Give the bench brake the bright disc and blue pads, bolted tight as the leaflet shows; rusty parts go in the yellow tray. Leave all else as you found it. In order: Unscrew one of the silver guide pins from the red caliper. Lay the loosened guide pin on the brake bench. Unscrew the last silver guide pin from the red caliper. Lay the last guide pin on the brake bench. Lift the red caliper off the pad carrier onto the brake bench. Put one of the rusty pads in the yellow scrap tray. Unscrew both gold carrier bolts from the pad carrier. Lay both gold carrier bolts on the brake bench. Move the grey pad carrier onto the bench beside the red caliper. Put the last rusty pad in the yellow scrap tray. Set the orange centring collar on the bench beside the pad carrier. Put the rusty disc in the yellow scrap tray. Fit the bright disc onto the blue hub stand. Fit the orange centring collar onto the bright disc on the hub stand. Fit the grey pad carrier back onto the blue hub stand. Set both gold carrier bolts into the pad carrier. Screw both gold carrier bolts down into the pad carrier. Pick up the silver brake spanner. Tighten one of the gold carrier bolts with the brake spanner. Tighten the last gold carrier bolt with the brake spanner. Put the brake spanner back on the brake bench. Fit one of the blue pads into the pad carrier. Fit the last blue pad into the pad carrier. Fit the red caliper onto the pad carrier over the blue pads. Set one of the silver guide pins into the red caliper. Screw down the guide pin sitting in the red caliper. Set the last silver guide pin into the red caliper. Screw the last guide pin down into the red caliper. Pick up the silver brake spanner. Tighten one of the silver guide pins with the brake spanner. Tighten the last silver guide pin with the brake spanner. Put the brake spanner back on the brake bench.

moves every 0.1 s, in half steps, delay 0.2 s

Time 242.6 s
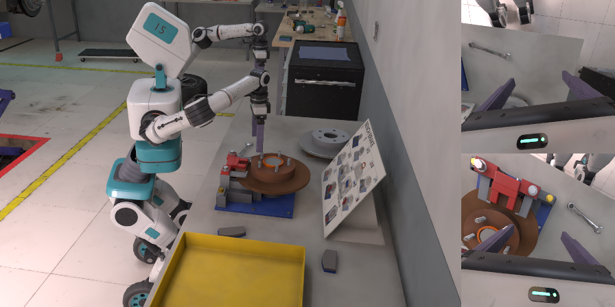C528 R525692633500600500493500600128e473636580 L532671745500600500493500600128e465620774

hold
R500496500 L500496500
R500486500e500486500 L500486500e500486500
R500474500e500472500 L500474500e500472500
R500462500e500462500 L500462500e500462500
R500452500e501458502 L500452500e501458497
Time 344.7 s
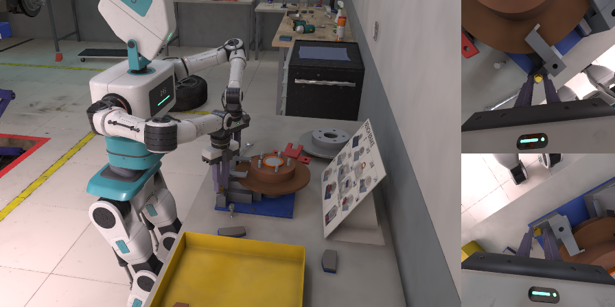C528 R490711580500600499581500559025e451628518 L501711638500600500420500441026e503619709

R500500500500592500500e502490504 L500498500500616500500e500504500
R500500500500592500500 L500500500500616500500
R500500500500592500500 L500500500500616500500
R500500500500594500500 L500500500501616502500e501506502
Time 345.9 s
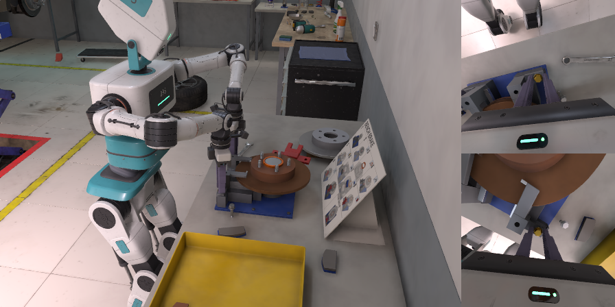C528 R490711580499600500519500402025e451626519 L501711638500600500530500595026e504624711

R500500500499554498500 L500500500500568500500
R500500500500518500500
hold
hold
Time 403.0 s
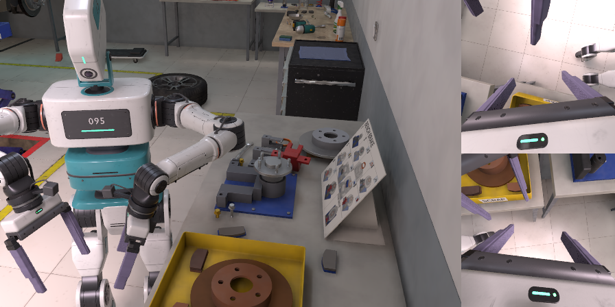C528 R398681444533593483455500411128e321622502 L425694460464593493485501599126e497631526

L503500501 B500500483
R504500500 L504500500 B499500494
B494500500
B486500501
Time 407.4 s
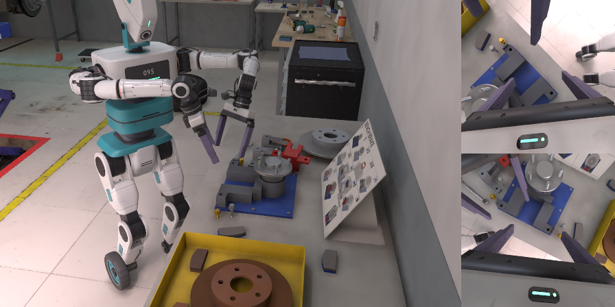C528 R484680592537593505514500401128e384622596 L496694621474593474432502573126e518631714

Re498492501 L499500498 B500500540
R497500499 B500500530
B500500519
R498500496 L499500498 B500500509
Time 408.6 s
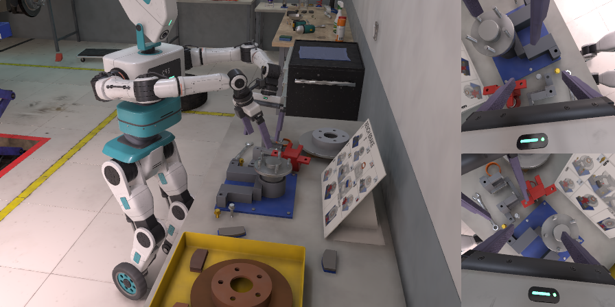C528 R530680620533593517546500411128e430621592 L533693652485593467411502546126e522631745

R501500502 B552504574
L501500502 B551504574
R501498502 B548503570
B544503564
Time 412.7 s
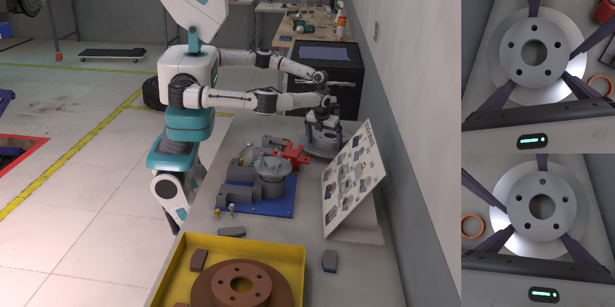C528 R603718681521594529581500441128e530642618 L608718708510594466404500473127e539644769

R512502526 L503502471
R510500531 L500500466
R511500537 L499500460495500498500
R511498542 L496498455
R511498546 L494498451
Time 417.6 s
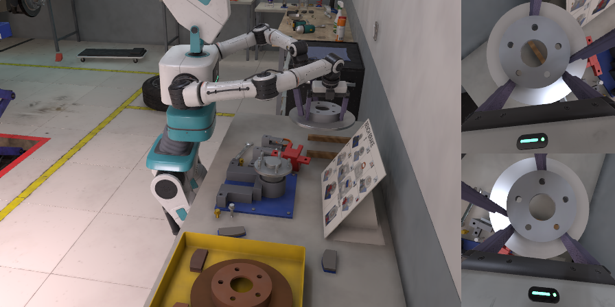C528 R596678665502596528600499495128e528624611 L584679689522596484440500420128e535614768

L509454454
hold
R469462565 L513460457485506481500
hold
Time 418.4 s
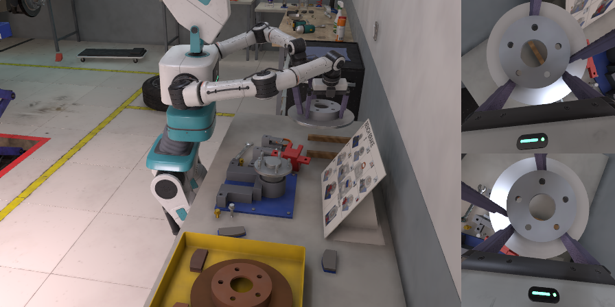C528 R595676664501596528600499499128e528623611 L583677688522596485443501418128e535612767

R471460559 B493500463
L509458450 B491500452
R472460561 L507458451 B489501442
B488501435
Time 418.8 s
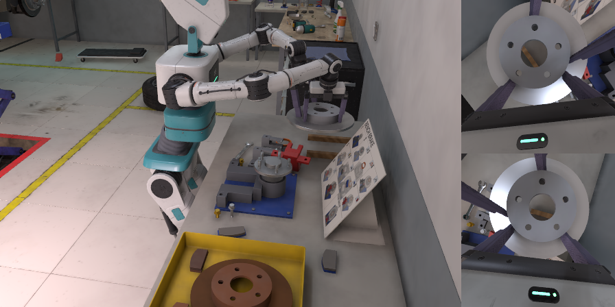C528 R590676652503596528600499491128e520623606 L580677677521596483436500423128e538612761

R479462566 B487501429
B486501426
R486462567 L499458453 B486501424
B487501425
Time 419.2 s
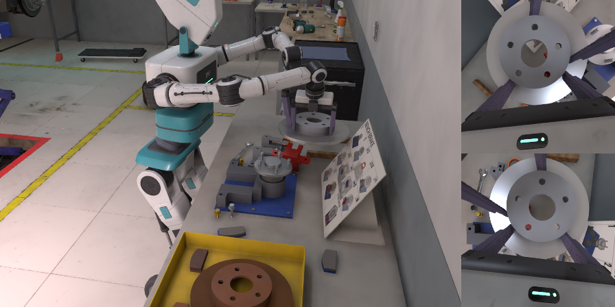C528 R574676624509596527596499471128e498623594 L569677651517596479422500438128e545612743

B487501429
B488501435
B489500442
B491500451
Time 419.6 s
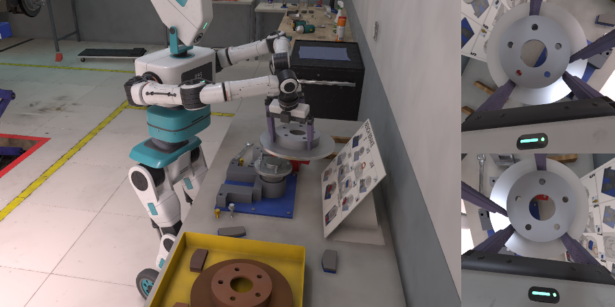C528 R551676598515596524587499450128e469623586 L551677625512596476410500457128e549612720

R511462571 L489460458 B493500463
B496501475
R520462574 B498500487
L489460463
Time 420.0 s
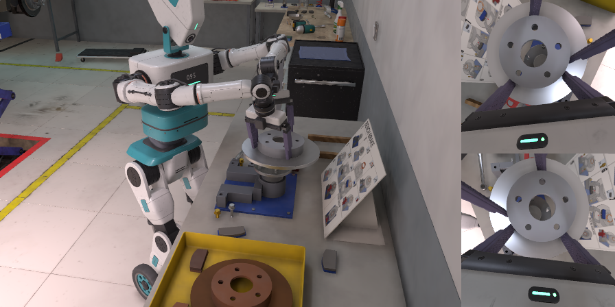C528 R533676586518596522579499439128e448623584 L538677612509596474405500469128e548612704

R519462572
hold
hold
hold
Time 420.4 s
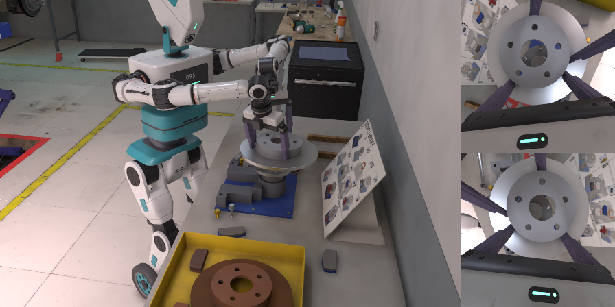C528 R532676585518596522578499438128e446623585 L537677611508596474404500471128e548613703

hold
R513466570 L480462463
R508472573520490487500 L477468467
R504478578 L472474470477504492500
R502482579520490487500 L469480472
R502490579520490487500 L471488472
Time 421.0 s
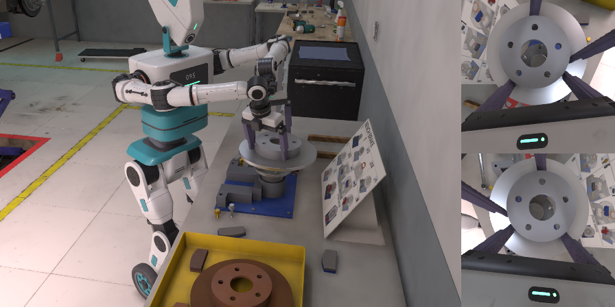C528 R531678586519596522578499438128e445624583 L536678612509596474405501470128e549613703

R505498577 L475496470478506494500
R509500570 L479498466
R511496567 L482496462
R514488563 L482488459478506494500
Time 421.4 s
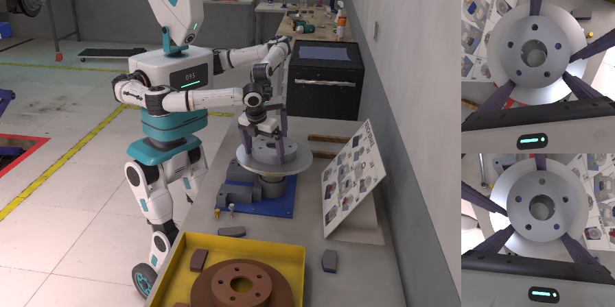C528 R529684589520595523579499439128e440627580 L533685615510596474405502469128e549614704

R515480565 L485480460
R517470564 L485470460
R517464564
hold
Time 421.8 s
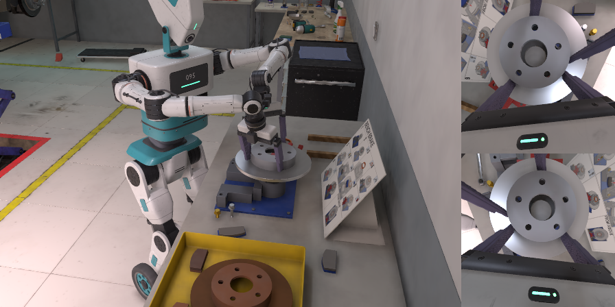C528 R528690589519595523579499439128e440630579 L533690615510596474405502469128e550617704

hold
L486462458
R516466562517492486500 L486466458478508494500
R517472561 L489472458
R518478563516492487500 L488478457
R518482563 L488482457478508494500
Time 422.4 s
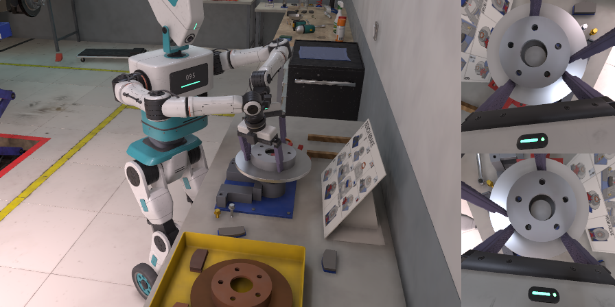C528 R528690589520595523579499439128e439630579 L533691615510596474405502469128e550617704

R517486564 L486484458
R517488564 L484486458
R517488564 L486486458
R517486564 L486484458
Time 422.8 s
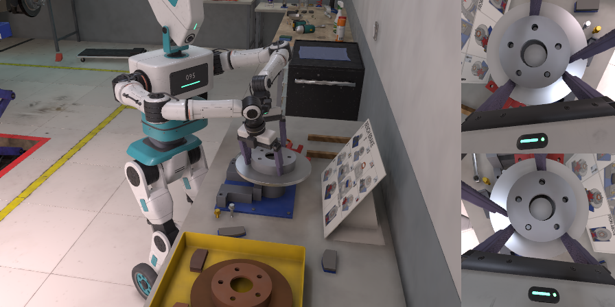C528 R529695589520595522579498438128e439632578 L533695615510596474405502470128e551619703

R517482564 L485480456
R517482564 L487480455
R519480565 L487478455
R519480565 L489478456
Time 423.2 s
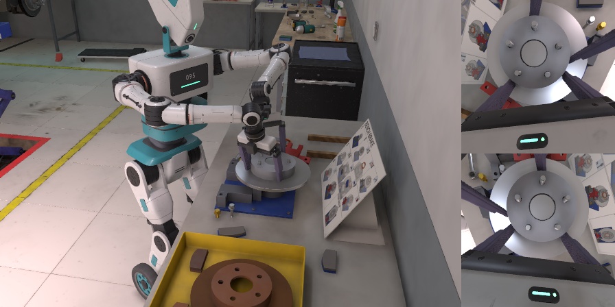C528 R528700589520595522579498438128e439635578 L533701615510596474405502469128e551622702

R520480566 L489478456
R522486565 L489484456
hold
hold
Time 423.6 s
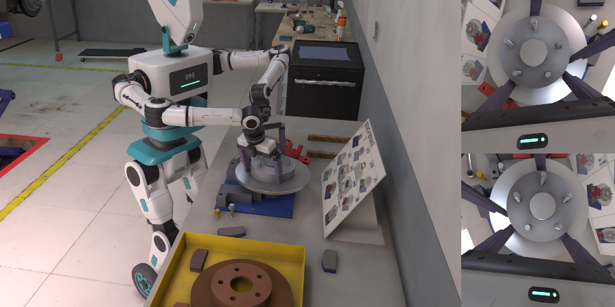C528 R528702589520595523579498438128e439636578 L533703615511596473405502470128e551623702

R517486548 L492484473
R515486531 L495484491
R511486512 L499484507
R507480496 L500478521
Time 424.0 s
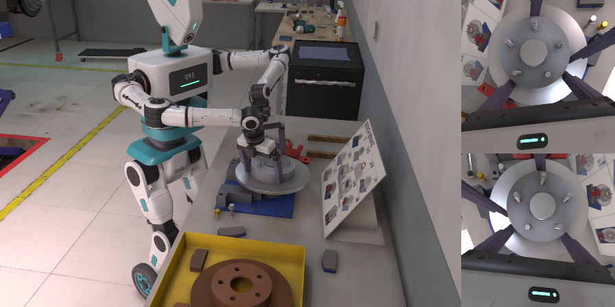C528 R528702589521595524579498438128e439637578 L533703615511595471405502470128e552623703

R505448493 L504452523
R503420489 L504430516
R501418490 L500428509
R499436494 L500442504
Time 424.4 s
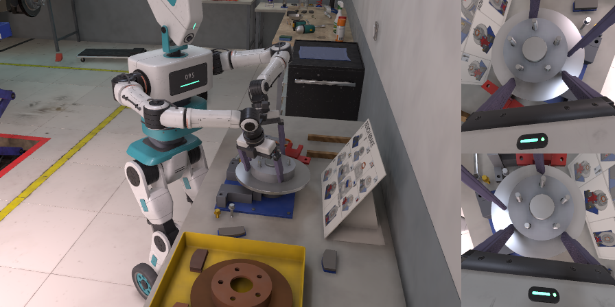C528 R529699588523593529581499441128e439637578 L534697619512593465404502472126e554621710

R500466496 L501468502
L501490502500500500500
hold
hold
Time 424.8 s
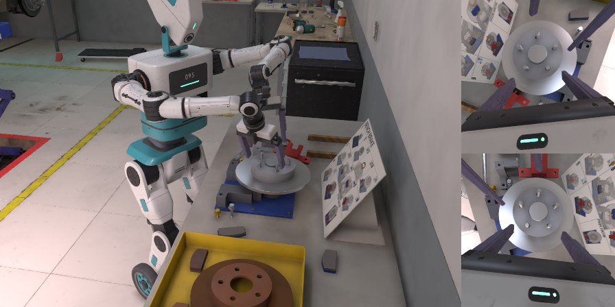C528 R529685586524592530581498441128e439631578 L534686620512593465404502473126e553617713

L510498526504510498500e504494523
L519500560509520495494
L529500596514532492500
L538502620518542490489
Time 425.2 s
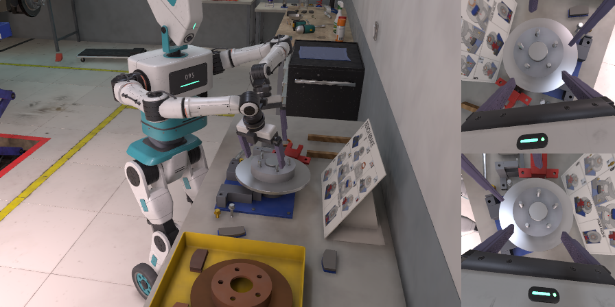C528 R529685586524592531581498441128e439631578 L534685622512593465403503475126e554616715

L541506630520546491500
L540514628520548491495
L538526625519548494500e490524603
L538536623520548496494
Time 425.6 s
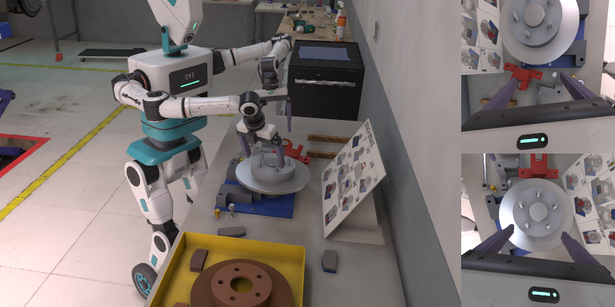C528 R529685587524592531581498441128e439631578 L543686649509596474401511509109e556619736

L537548619519548497500
L535562615519548497495
L534572612519548497500
L533576607518548499495
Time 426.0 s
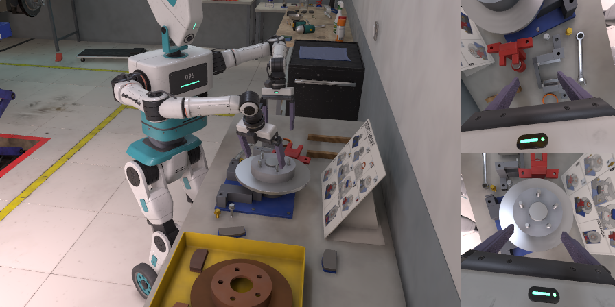C528 R529685586524592531581498441128e439631578 L551695676505599484412511546098e553626759

L534576604517546502500
L530570597514544501500
L521552573510534501500
L513532545507520501500
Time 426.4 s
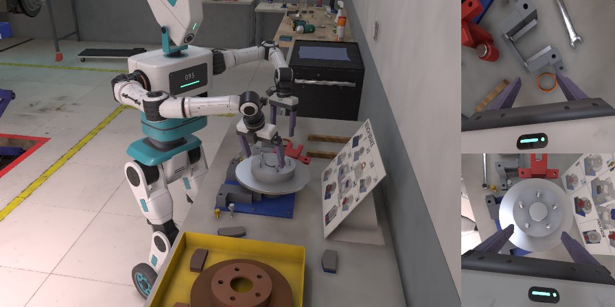C528 R529685586524592531581498441128e439631578 L558712699501600495433504574094e546635774

L507514521504510500500
hold
hold
hold
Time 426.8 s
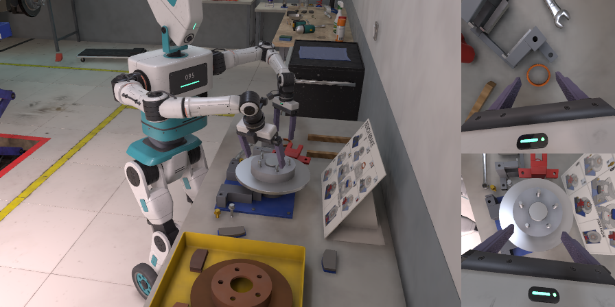C528 R529685586524592531581498441128e439631578 L561718707500600499444500583094e542638780

hold
L502508499
L503516501
L503528501502500499500
L503536501
L501540502
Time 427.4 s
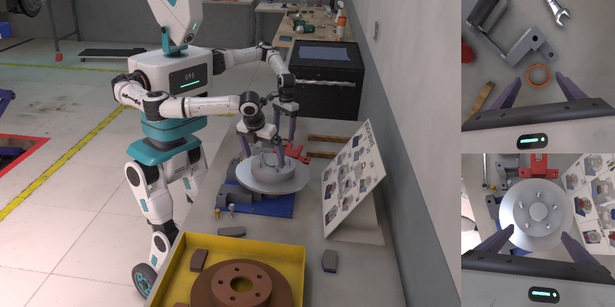C528 R529685586524592531581498441128e439631578 L561719707500600500444500583094e543638779

L500536500
L499522498
L500506500
hold
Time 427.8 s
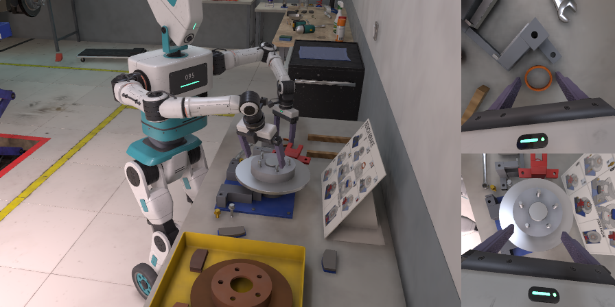C528 R529685586524592531581498441128e439631578 L561728708500600501444499583094e544639777

hold
L500500500500500500460
L500500500500500500460
L500500500500500500460
hold
L500500500500500500460
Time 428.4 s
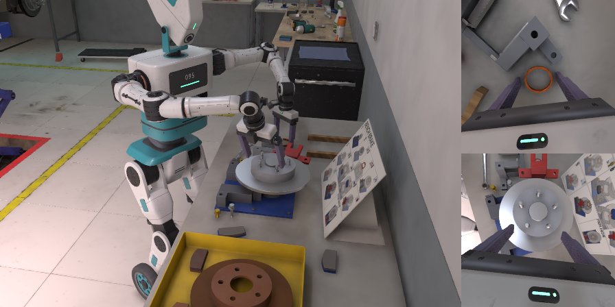C528 R529685586524592531581498441128e439631578 L561729708500600500444500583094e544639777

L500500500500500500460
L500500500500500500490
L500500500500500500490
L500500500500500500490
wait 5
R480500479 L500480500
R459500458 L499454494500502500500
